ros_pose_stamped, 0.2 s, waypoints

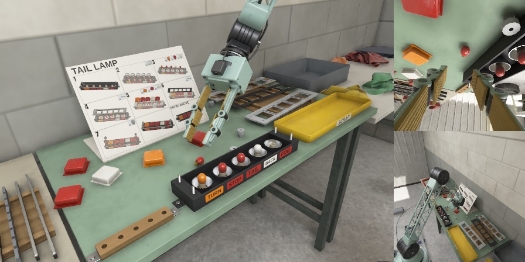R 742 -27 86, 32 67 -67, -90 43 0, 53. Base. Camera 606 619 444, 19 -86 -46, -98 -19 -5
pose: {position: {x: 0.7424, y: -0.0266, z: 0.0855}, orientation: {x: -0.490, y: 0.772, z: 0.216, w: 0.343}}
gripper: {position: 0.0529}
base: {forward: 0.0000, left: 0.0000, turn_left: 0.000}

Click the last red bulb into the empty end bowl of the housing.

pose: {position: {x: 0.7424, y: -0.0266, z: 0.0675}, orientation: {x: -0.463, y: 0.780, z: 0.213, w: 0.363}}
base: {forward: -0.0004, left: -0.0003, turn_left: 0.000}
